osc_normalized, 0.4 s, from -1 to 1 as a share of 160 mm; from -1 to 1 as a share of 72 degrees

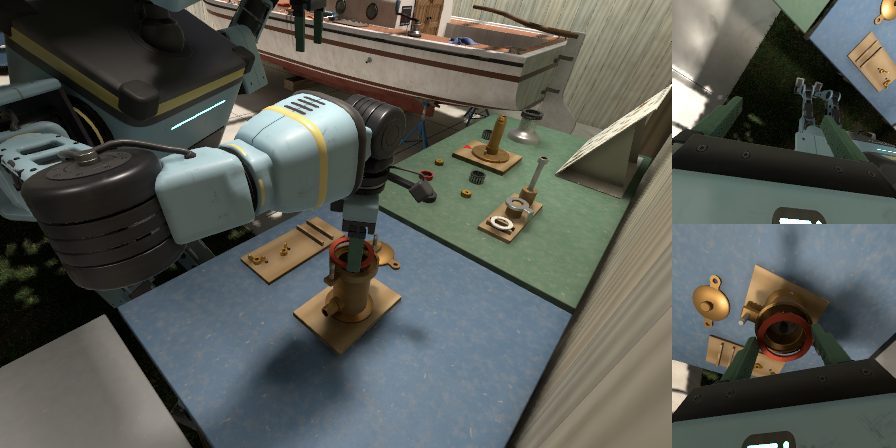R 520 -124 155, -1 0 -100, 20 -98 0, 74. L 253 350 367, 0 0 -100, 0 -100 0, 110. Base. Camera 605 -567 536, -21 77 -60, 95 30 5

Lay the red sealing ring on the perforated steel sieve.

[0.023, 0.009, -0.039, 0.000, 0.000, 0.000, -0.16, 0.000, 0.000, 0.000, 0.000, 0.000, 0.000, -1.00, 0.000, 0.000, 0.000]
